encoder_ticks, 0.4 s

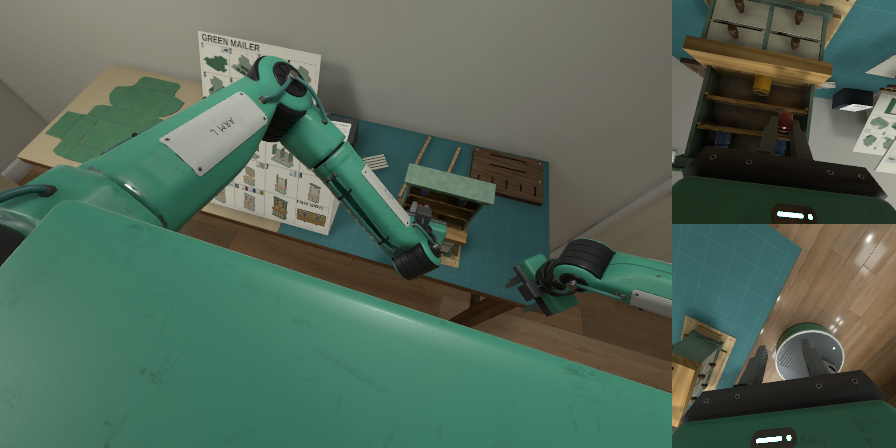R joints 74 60 -119 114 -120 56 -64, 423 -323 146, 1 0 -100, -77 -64 -1, 50. L joints 74 0 -128 97 12 -88 -52, 547 -54 199, 86 1 -52, 0 100 1, 18. Torso joints 843. Base. Camera 117 17 852, 44 15 -89, 32 -95 0
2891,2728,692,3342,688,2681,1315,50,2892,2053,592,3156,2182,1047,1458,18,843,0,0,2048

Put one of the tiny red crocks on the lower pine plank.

2892,2729,692,3344,688,2681,1315,50,2891,2063,603,3114,2175,1094,1441,0,842,0,0,2048
